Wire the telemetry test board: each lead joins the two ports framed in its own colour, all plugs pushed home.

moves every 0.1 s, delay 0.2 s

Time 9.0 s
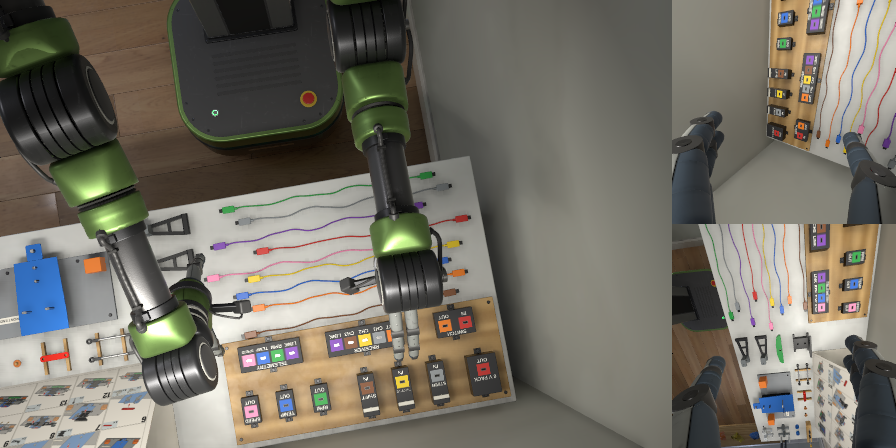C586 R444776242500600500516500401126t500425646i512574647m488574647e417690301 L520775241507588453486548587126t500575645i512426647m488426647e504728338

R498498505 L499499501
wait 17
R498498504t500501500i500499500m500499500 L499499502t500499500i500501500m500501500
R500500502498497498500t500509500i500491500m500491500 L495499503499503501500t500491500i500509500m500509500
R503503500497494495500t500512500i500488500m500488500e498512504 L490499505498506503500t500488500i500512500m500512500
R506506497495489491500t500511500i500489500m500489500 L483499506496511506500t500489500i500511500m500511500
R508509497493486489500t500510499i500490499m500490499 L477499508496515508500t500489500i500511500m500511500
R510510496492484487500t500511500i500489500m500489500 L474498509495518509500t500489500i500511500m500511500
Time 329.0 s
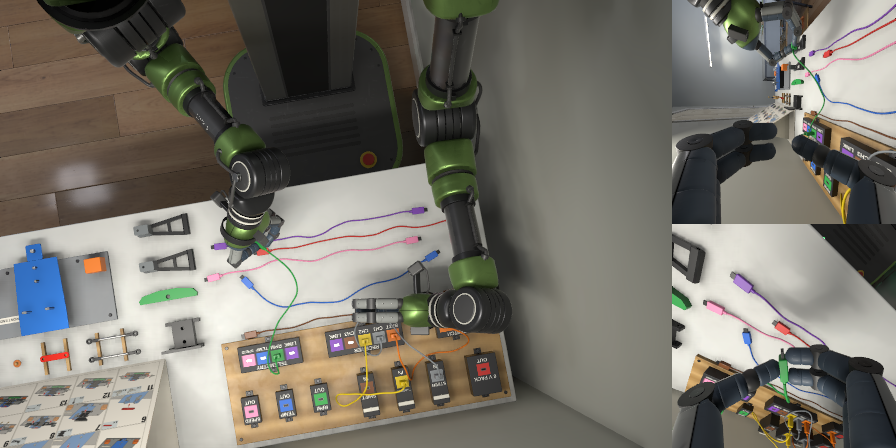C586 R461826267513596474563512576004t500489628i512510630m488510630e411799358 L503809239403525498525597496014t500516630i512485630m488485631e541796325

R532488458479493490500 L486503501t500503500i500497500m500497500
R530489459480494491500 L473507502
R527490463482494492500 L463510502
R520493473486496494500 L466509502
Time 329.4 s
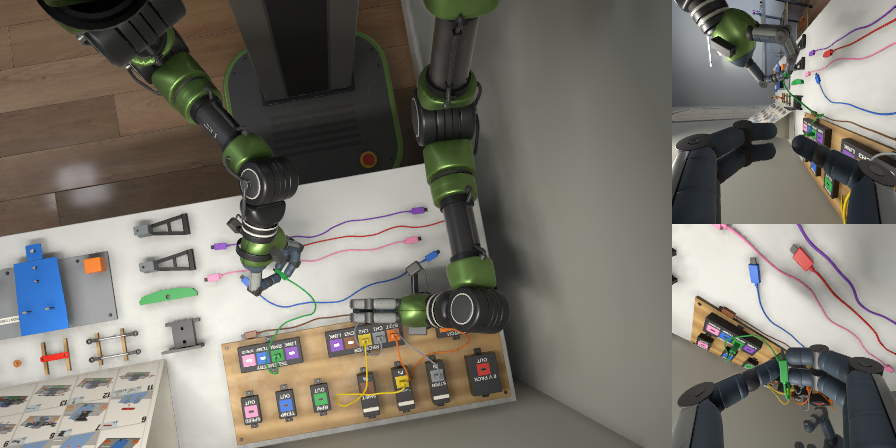C586 R472820252525585454559524577004t500489628i512510630m488510630e414800355 L502809239403525498525597496015t500517630i512485630m488485631e541796325

R512496484491497496500 L477506501
L489502501
R502499498
hold
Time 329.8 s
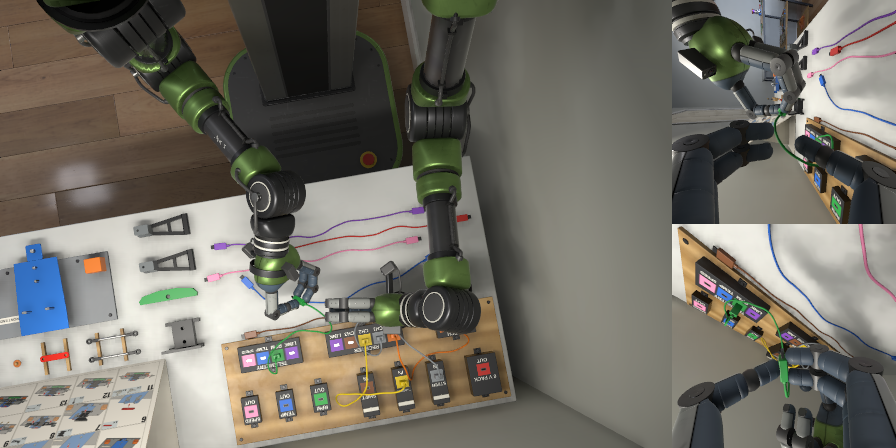C586 R480818242534574442557532575004t500489628i512510630m488510630e417801352 L491812239403525498525597496020t500519630i512482631m488482631e538797326

hold
hold
L494500501495501497500
L488501502490502494500
L481502503486503492500
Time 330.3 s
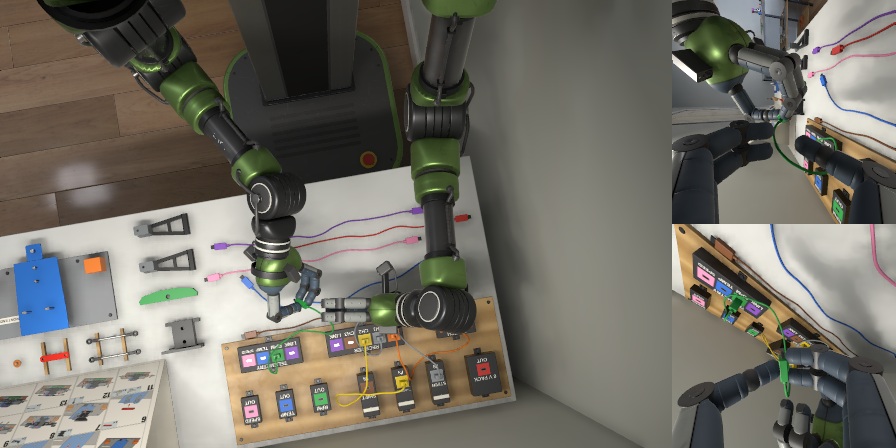C586 R480817241535573441557533575004t500489628i512510630m488510630e417801352 L490813239403525498525597496020t500519630i512482631m488482631e537797326

L479502503484503491500
L479502503487502493500
R500499501 L482502502490501495500
L486502502
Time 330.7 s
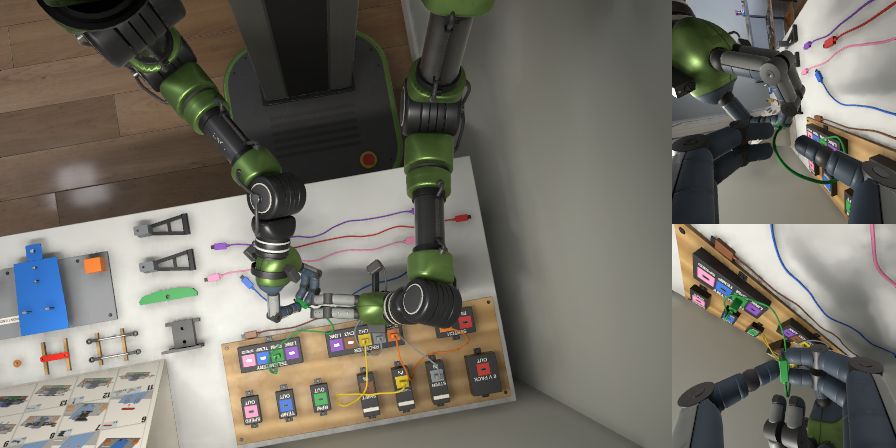C586 R480817241535573441557533575004t500489628i512510630m488510630e417801352 L485814239405532497532593482020t500519630i512482631m488482631e535798328

L490502501
hold
hold
hold
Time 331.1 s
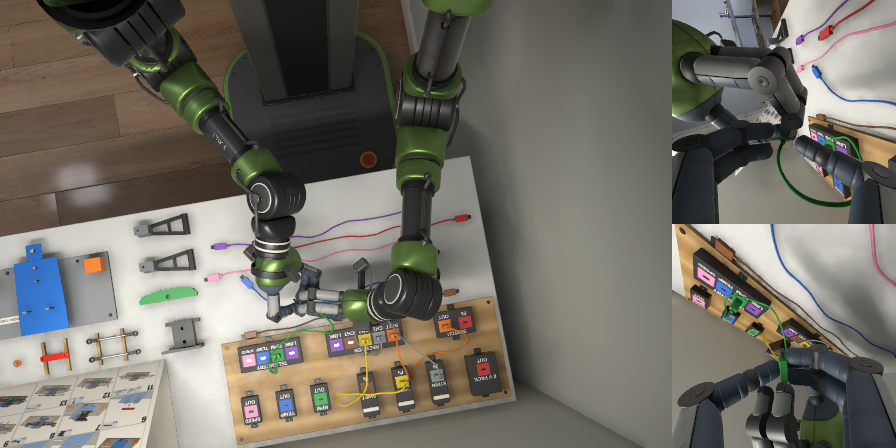C586 R480817241535573441557533575004t500489628i512510630m488510630e417801352 L480815240407536495536589474020t500519630i512482631m488482631e534798331

Lt500496500i500504500m500504500
Lt500495500i500505500m500505500
Lt500495500m500505500
Lt500495500i500505500m500505500
Lt500495500i500505500m500505500
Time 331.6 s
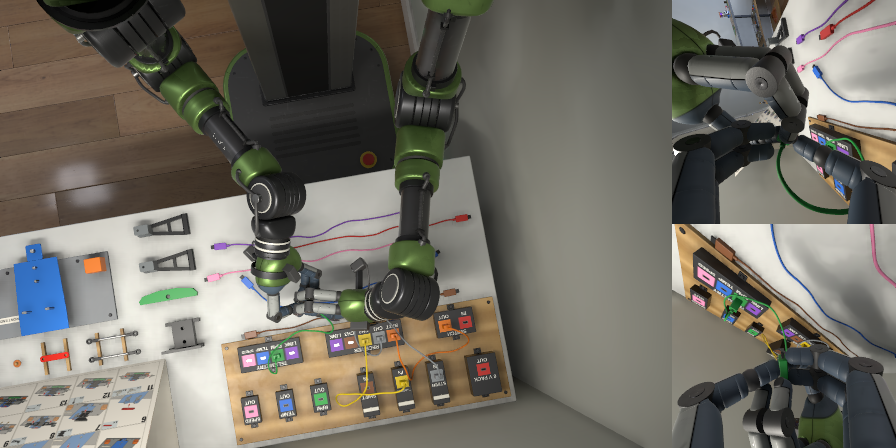C586 R480817241535573441557533575004t500489628i512510630m488510630e417801352 L479815240407536495536590474017t500518630i512483631m488484631e534798331

Rt500504497i500497499m500497499 Lt500499500i500500499m500505500
Li500499500m500505500
Lt500501499m500505500
Lt500497498i500502499m500501499
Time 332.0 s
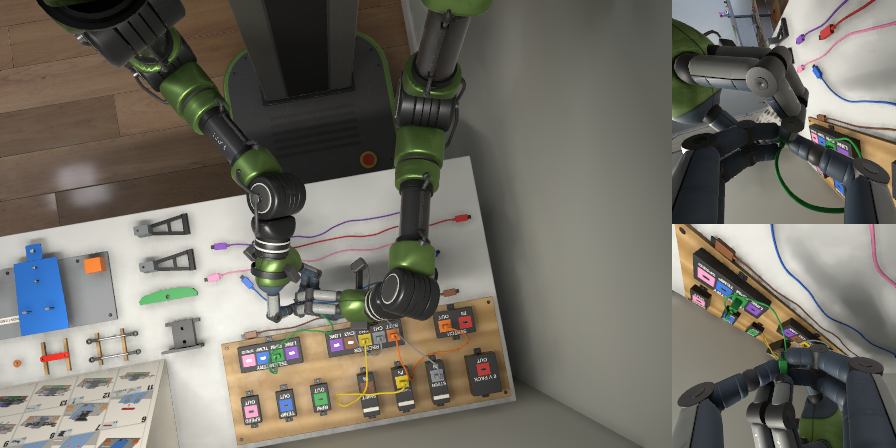C586 R480817241535573441557533575004t500489628i512510630m488510630e417801352 L479815240407536495536590474007t500513630i512487631m488490631e534798331

Lt500494497i500505498m500502498
Lt500491495i500508497m500503497
Lt500492495i500508496
Lt500492496i500507497m500503498
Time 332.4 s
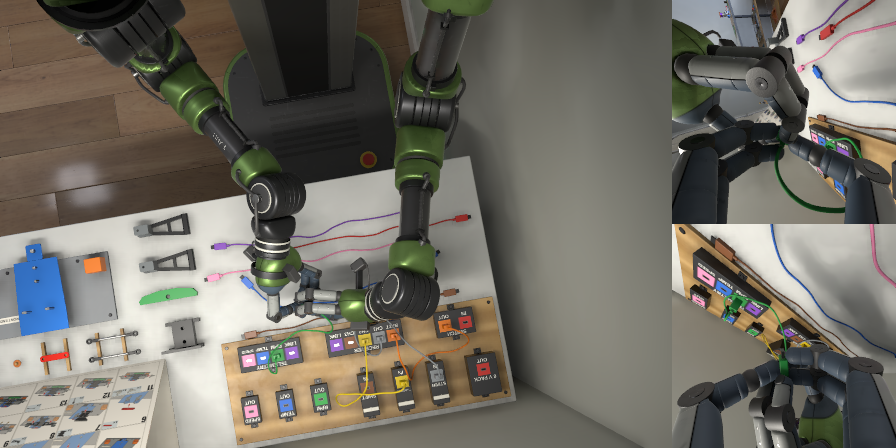C586 R480817241535573441557533575004t500489627i512510630m488510630e417801352 L479815240407536495536590474005t500512629i512486631m488494630e534798331

Lt500494497m500501499
Lt500497499i500505498m500498501
Lt500498499i500504498
hold
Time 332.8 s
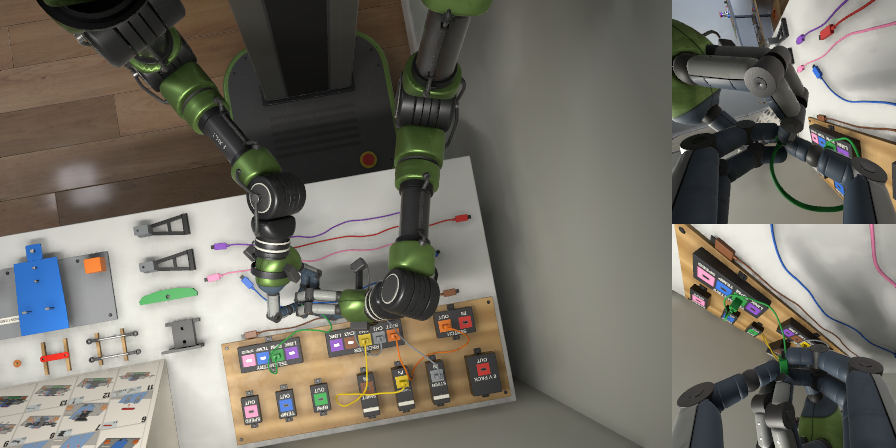C586 R480817241535573441557533575004t500489627i512510630m488509630e417801352 L479815240407536495536590474001t500510628i512487631m488497628e534798331

hold
Rt500502499i500498499m500499500
Rt500499500i500499500m500499500
Rt500498500i500502500m500501500
Rt500497500i500503500m500503500
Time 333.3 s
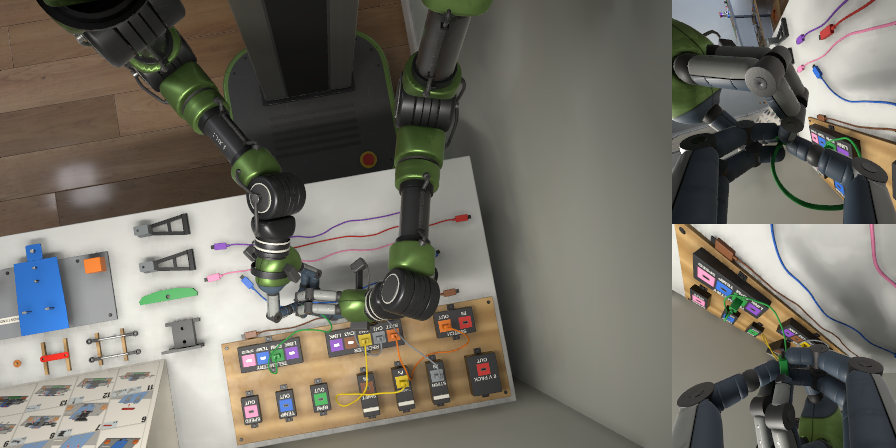C586 R480817241535573441557533575004t500489627i512510630m488510630e417801352 L479815240407536495536590474003t500511629i512487631m488495629e534798331

Rt500497500i500505500m500505500
Rt500494500i500507500m500508500
Rt500496501
Rt500497501m500504501
